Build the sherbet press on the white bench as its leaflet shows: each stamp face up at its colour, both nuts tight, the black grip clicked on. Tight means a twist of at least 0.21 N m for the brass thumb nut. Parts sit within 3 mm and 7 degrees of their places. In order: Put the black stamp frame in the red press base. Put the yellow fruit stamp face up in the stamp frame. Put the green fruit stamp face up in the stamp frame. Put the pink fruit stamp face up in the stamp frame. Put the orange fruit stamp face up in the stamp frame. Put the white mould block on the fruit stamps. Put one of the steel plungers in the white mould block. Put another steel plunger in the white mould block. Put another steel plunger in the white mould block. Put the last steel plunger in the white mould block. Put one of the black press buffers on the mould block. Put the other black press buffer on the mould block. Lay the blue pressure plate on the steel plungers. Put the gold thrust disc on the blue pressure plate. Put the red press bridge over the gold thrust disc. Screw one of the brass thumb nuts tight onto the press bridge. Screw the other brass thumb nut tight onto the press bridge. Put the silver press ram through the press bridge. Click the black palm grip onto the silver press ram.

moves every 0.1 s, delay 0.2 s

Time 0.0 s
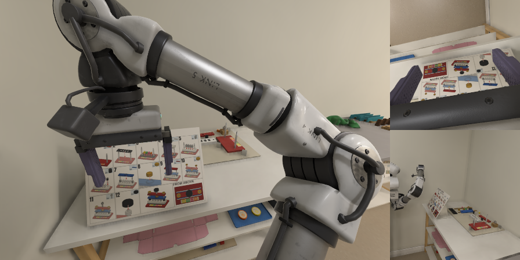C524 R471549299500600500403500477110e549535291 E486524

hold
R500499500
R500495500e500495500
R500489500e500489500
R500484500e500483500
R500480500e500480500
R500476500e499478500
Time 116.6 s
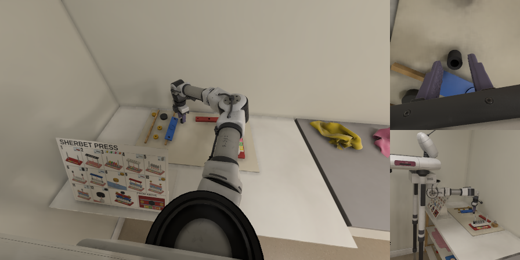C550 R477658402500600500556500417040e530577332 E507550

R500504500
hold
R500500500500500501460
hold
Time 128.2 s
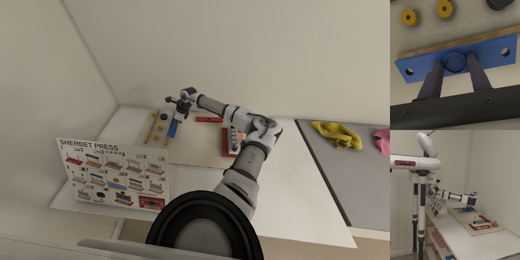C550 R472646384461592504513501599037e557585317 E507550

R546474487499500493500
R548477486499500493500
R549479486499499493500
R550481486499499493500
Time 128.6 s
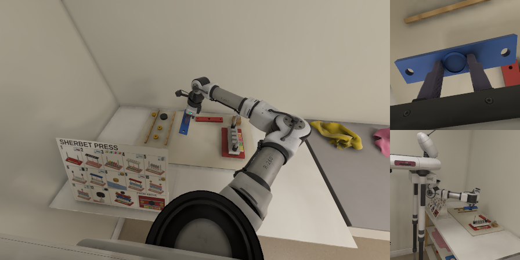C550 R491635379471596503513501599037e567576308 E507550

R550482486499500493500
R550483486499500493500
R551485486499500493500
R552487486499500493500
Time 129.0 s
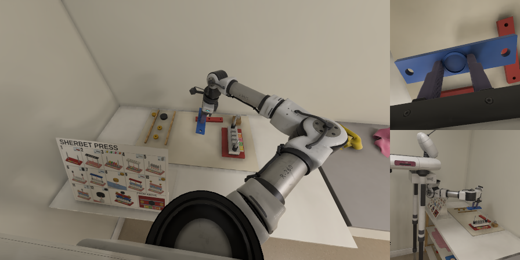C550 R513627372481598502513500599037e575568297 E507550

R552489485499500493500
R552490485499499493500
R551494486500499492500
R548499486500500493500
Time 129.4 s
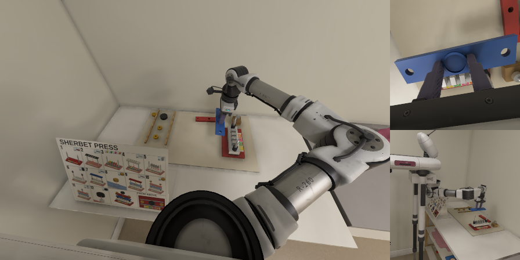C550 R536622366491600501512500599037e581563285 E507550

R535508489499500495500
R520515494499500497500
R508512498
hold
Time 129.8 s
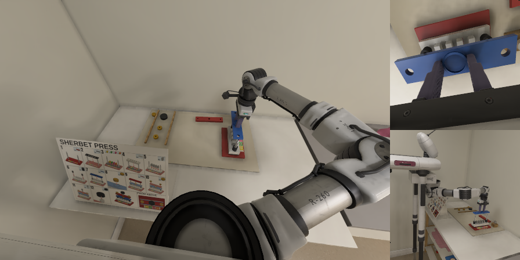C550 R551625361499600500512500599037e584562277 E507550

hold
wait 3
R500500500
R500503500500500499500
R500505500
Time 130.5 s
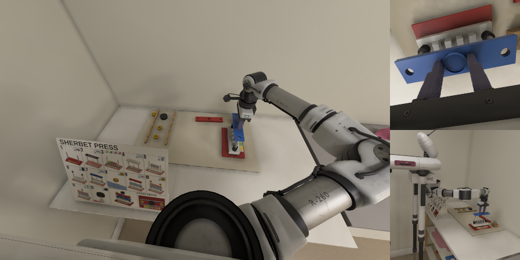C550 R552626361499600500512500599037e584563277 E507550

R500505500
R500505500
R500505500
R500505500
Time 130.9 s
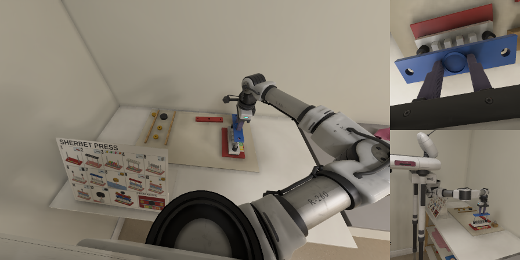C550 R552629361500600500512500599037e584564277 E507550

R500505500
R500505500
R500505500
R500505499
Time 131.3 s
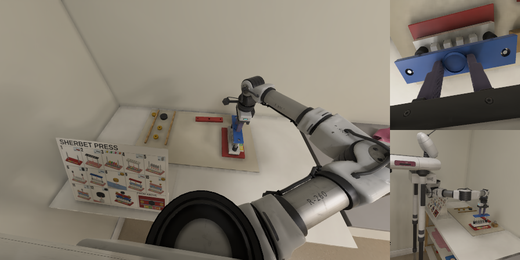C550 R552631361500600500512500599037e585565277 E507550

R499505499
R500504500
R500503501
R500502500
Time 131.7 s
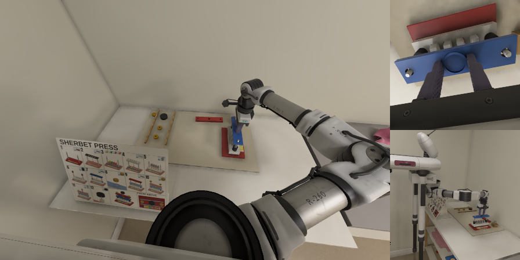C550 R552634361500600500512500599037e585566278 E507550

R500502500
R500502500
R500501500
hold
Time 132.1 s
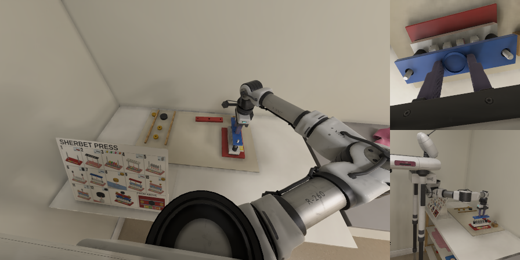C550 R552635361500600500512500599037e585567278 E507550

hold
R500505500
R500511500
R500515500
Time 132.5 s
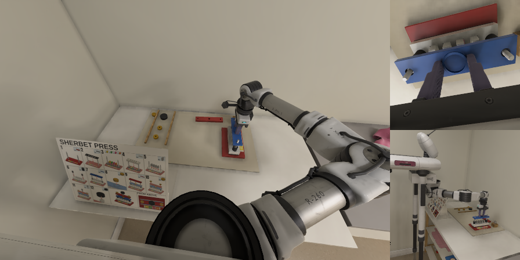C550 R552636362500600500512500599037e585567278 E507550

R500516500
R500512500
R500507499
hold
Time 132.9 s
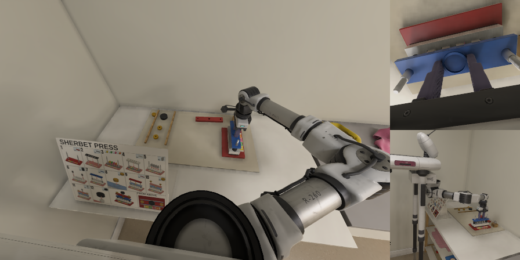C550 R552643361500600500512500599037e585570278 E507550

hold
R500500500
hold
R500501500500500500510
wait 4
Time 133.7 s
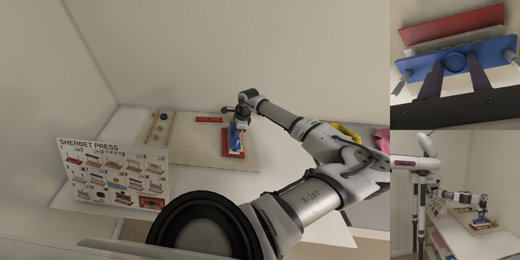C550 R552643361500600500512500599042e585571279 E507550

hold
R495489502
R488479506500500501500
R472480513501500502500
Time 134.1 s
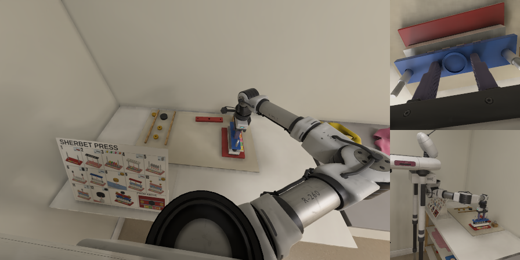C550 R551642362500600500512500599047e585570279 E507550

R458488520502500504500
R450494523501499504500
R450497524501499504500
R450499524502500504500
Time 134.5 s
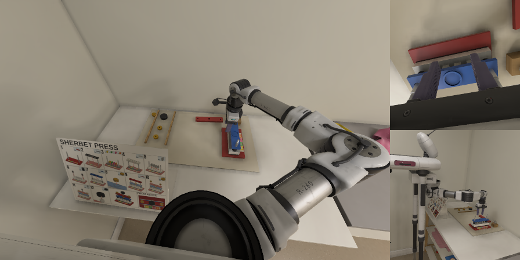C550 R535635369495600501512499599047e580568289 E507550

R450501523502500504500
R450502523501500504500
R449502523501500504500
R449503523502499504500
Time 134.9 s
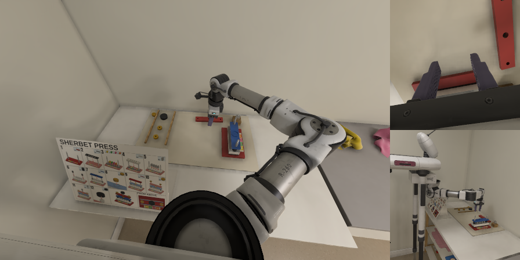C550 R513636380489599503512498599047e570571304 E507550

R450504523502499504500
R451504523502500504500
R450505523502500504500
R450506523502499504500
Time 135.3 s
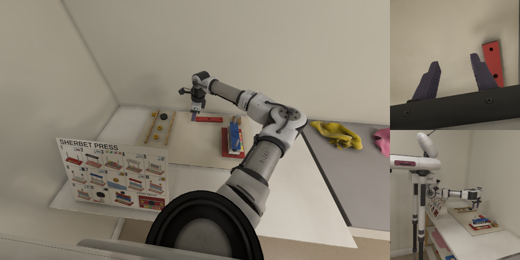C550 R491637390483598505511497599047e557574317 E507550

R451506523502499504500
R451507523502500504500
R451508523501500504500
R451509523501500504500
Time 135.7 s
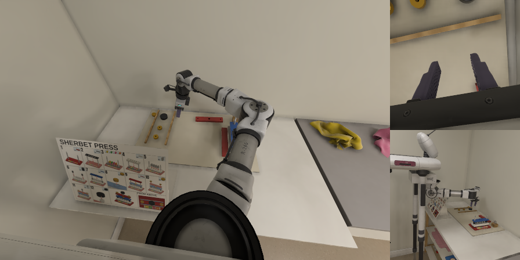C550 R469640400478597507510495599047e541578328 E507550

R451510522502500504500
R451512522502499504500
R452513523502499504500
R454517522502500504500
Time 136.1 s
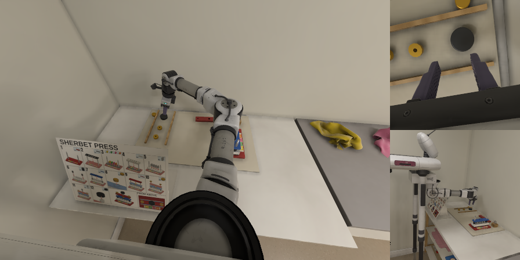C550 R447644410472596508510495599047e520583335 E507550

R457520520502500504500
R470523514
R484522508502500501500
R495513505
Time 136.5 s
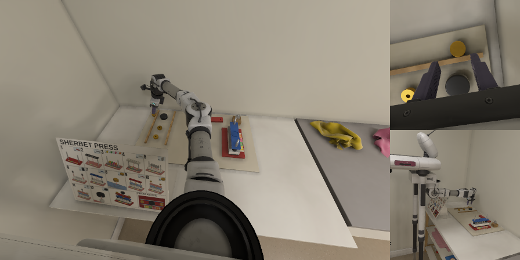C550 R429653417467594509510494599047e497589336 E507550

R499505502
hold
hold
R500504501
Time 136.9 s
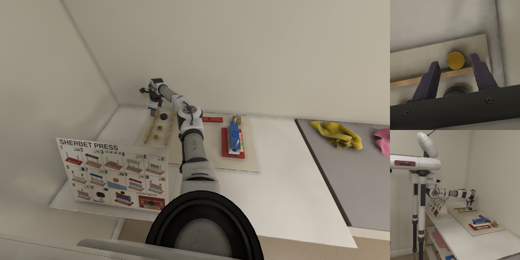C550 R428656419467594510510493599047e494591336 E507550

R500509501
R500511500
R501509501
R500506501
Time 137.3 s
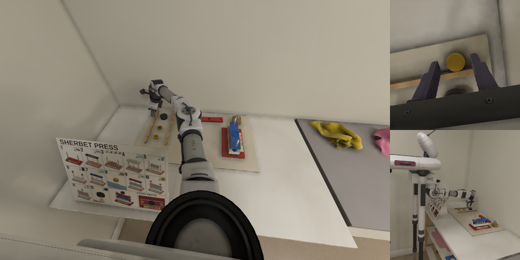C550 R428659419467594510510493599047e493592336 E507550

hold
hold
R500499499500500500460
R500499500500500500460
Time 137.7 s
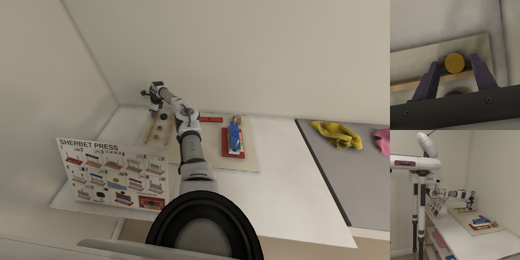C550 R428661419467594510510493599047e491593335 E507550

R500500500500500500460
hold
R500500500500500500460
R501500500500500500472
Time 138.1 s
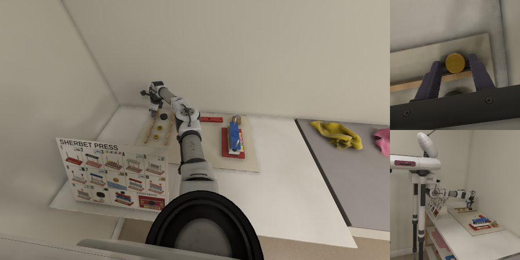C550 R428661419466594510510493599028e492593335 E507550

hold
hold
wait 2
R503487499
R508474497
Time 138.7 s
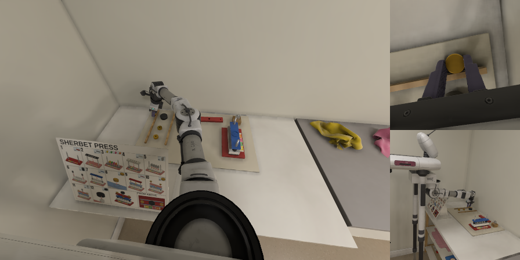C550 R428661419466594510510493599027e492593335 E507550

R520466492499500500500
R531466486
R539471482499500501500
R542477480
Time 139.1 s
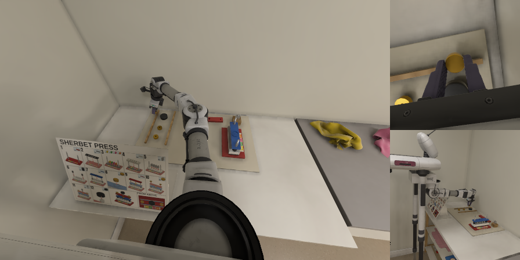C550 R434650417467594510510493599027e508586336 E507550

R544481479
R545484479498499500500
R546486479
R546487478
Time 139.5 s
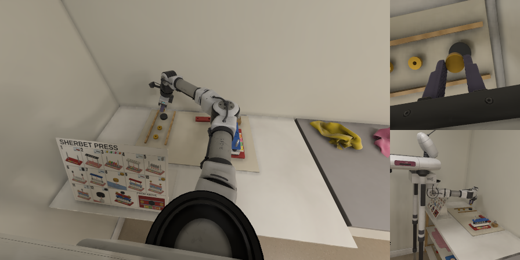C550 R452641408466594510510493599027e532582331 E507550

R547489478e544500477
R547490478498500500500e540500476
R547492478
R547492478
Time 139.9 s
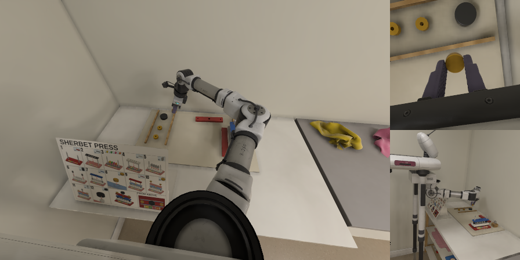C550 R473636398466594508510494599027e551581322 E507550

R548493478499499501500
R548494478
R547495478498500500500
R547496478
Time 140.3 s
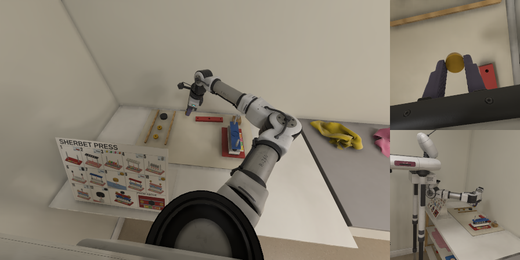C550 R493632389466594507509496600027e566580309 E507550

R548497478499499500500
R548498478499499500500
R547499478
R547500478499500500500
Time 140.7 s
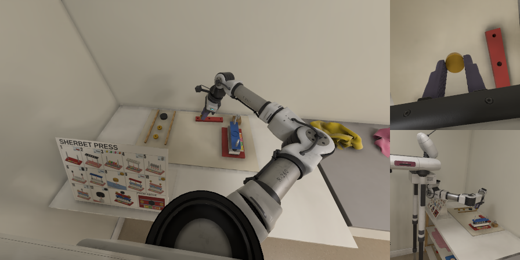C550 R514630379466594506508497600027e577580294 E507550

R547501478498500500500
R547503478
R547506478
R544509479499499500500
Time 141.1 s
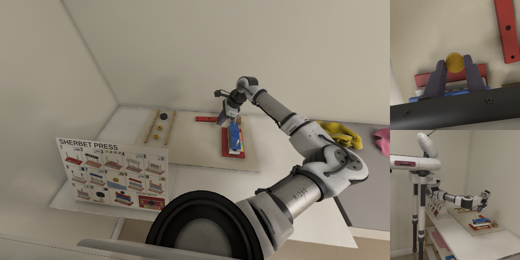C550 R535631369466594504508499600027e585580280 E507550

R531514486
R517517492
R507512497
hold
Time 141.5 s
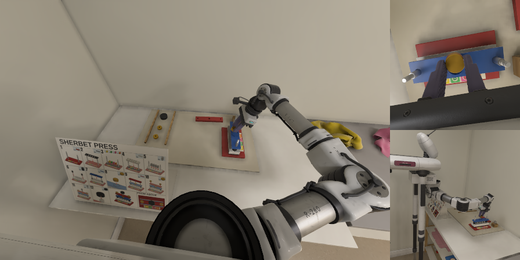C550 R551636362465594503508500600027e587584271 E507550

hold
hold
hold
R500500500
R500501499
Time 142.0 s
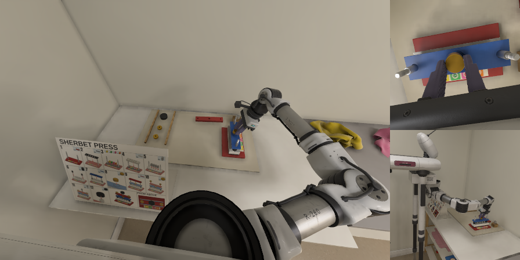C550 R552638361466594503508500600027e587584271 E507550

R499503499
R499504500
R500504500
R500504500
R500503500
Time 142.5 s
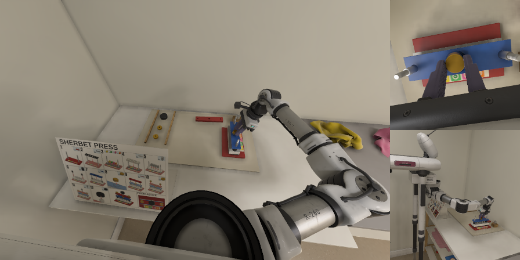C550 R552639361466594503508500600027e587585271 E507550

R500503500
hold
R500500500
hold
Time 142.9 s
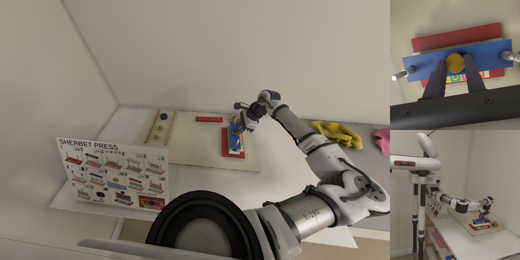C550 R552640361466594503508500600027e587585271 E507550

hold
hold
hold
hold
R500500500500500500512
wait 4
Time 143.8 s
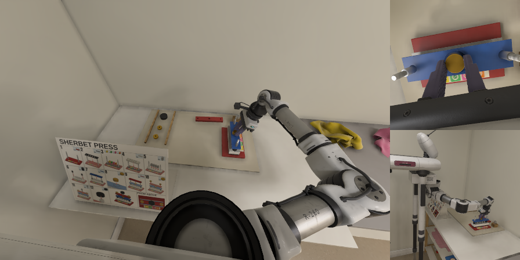C550 R552640361466594503508500600028e587585271 E507550

hold
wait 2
R498488503500500499500
R494477508500500498500
R485481522499500495500
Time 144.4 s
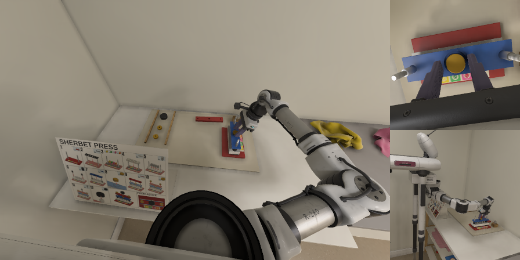C550 R552639361466594503508500600039e587584271 E507550

R476492536499500492513
R472502543499499491500
R472507543500499491500
R473512542500499491500
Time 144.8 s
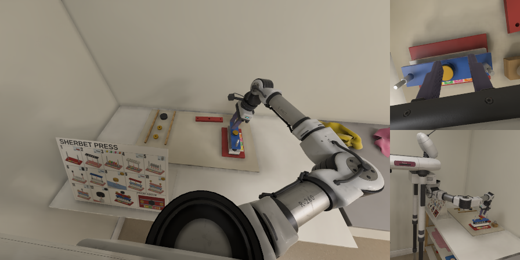C550 R544633373474597502507500600039e581577288 E507550

R473515541500500490500
R473519540500500491500
R475523539500499491500
R477529536500499492500
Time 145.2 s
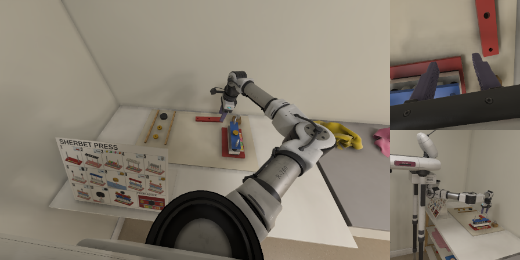C550 R532638391488599500506500600052e567576308 E507550

R480533531500499493500
R488533520501500495500
R495528509
R499516503501500499500
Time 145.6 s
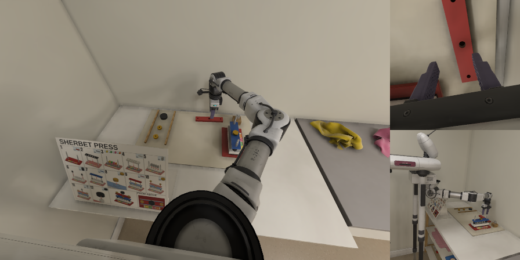C550 R522651406498600499505501600052e551582322 E507550

R500506500
hold
hold
R501505500
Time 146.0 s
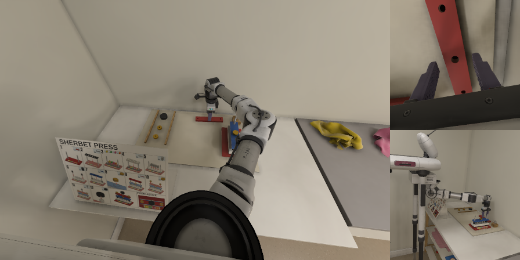C550 R522656407500600500505500600052e550584322 E507550

R501510500
R501512500
R500511501
R500509500
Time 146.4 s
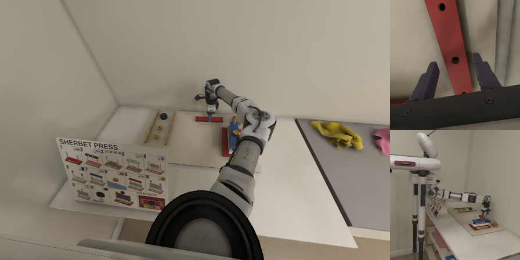C550 R522659407500600500505500600052e549585322 E507550

R500507500
hold
hold
R500500500500500500460
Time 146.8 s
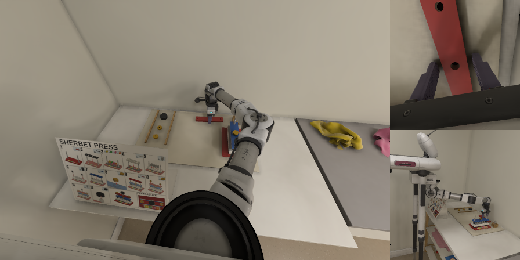C550 R522663407500600500505500600052e549587323 E507550

R500500500500500500460
R500500500500500500460
R500500500500500500460
R500500500500500500490
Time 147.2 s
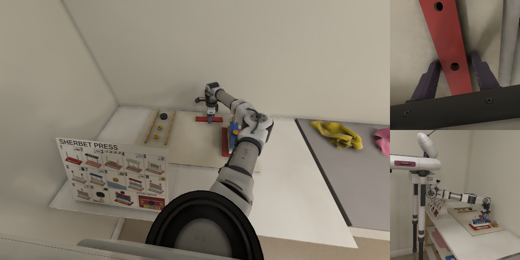C550 R522663407500600500505500600036e549587323 E507550

R500500500500500500490
R500500500500500500490
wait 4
R500487499500501500500
R501472498500502500500
R503459496500505500500
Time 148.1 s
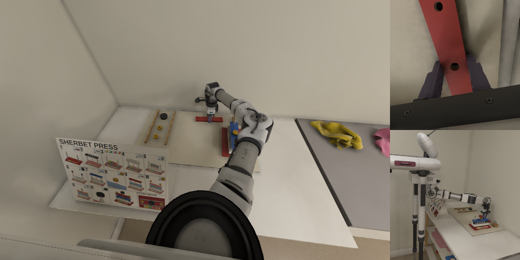C550 R522663407500600500505500600036e549586322 E507550

R506453492500509500500
R509452486500515500500
R513454480500520501500
R517459474499526501500
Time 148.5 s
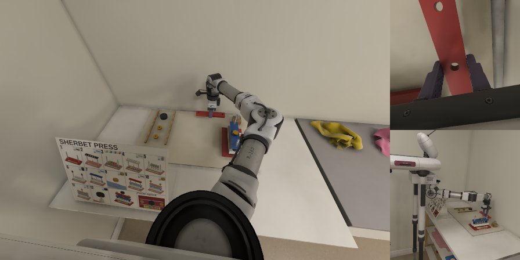C550 R524645404500600501516499599036e555576318 E507550

R520464470499531500500
R522471468500533500500
R522476466500535500500
R523482465499536501500
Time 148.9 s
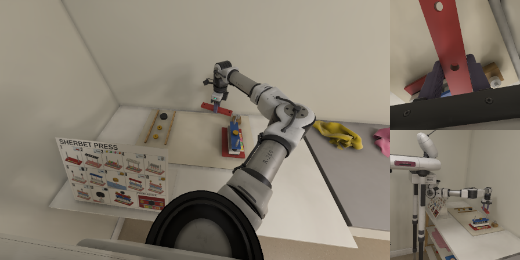C550 R531628393500600500554500584036e567566307 E507550

R523487465499536501500
R523491465500536500500
R523496465500536500500
R523503466499536500500
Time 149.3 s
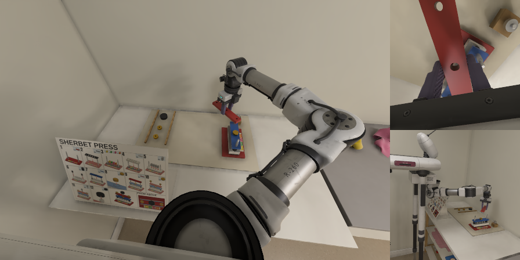C550 R541621377500600500590500544036e577559292 E507550

R521509468499534501500
R514516477500523501500
R508519488500512500500e507510488
R503513496
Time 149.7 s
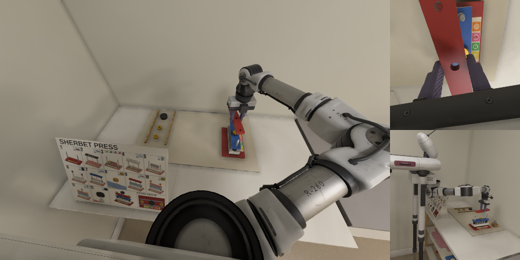C550 R551623363500600500600500494036e583558278 E507550

hold
R500499499500500500500
hold
hold
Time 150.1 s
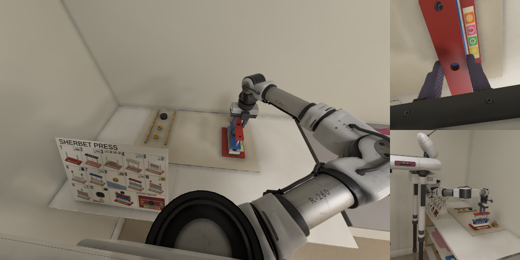C550 R552628361500600500599500488036e584560277 E507550

R500502500
R500504500
R499504499
R500503499
